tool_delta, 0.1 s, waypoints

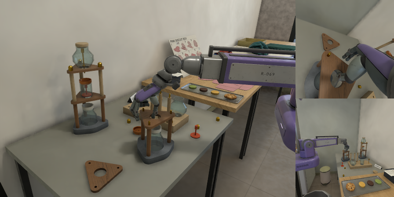R -3 417 787, 2 100 2, -98 2 -22, 49, tips 15 15 122, 24 79 123, 6 79 123, -8 31 78, -19 33 70. Base. Camera 587, 1 40 92, 100 -2 0

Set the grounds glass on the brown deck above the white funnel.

R498499477499501500509t500495500i500506500m500506500l500500500 B501500500
